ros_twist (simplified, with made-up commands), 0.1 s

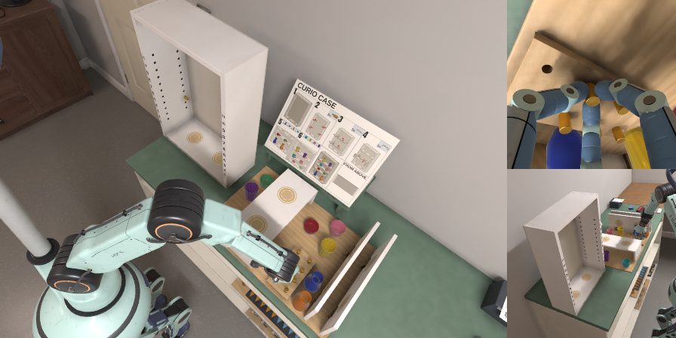R 396 -378 45, 28 2 -96, 96 9 28, 8, tips 0 -12 146, 10 6 146, -11 6 146. Base. Camera 57 -450 1071, 46 34 -82, 67 -74 7

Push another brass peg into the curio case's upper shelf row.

twist: {linear: {x: -0.003, y: 0.000, z: 0.078}, angular: {x: 0.00, y: 0.00, z: 0.00}}
gripper: {position: 0.015}
thumb: {thumb_x: 0.000, thumb_y: 0.024, thumb_z: -0.025}
index: {index_x: -0.029, index_y: -0.011, index_z: -0.035}
middle: {middle_x: 0.030, middle_y: -0.011, middle_z: -0.030}
cmd_vel: {linear: {x: 0.000, y: 0.000}, angular: {z: 0.00}}
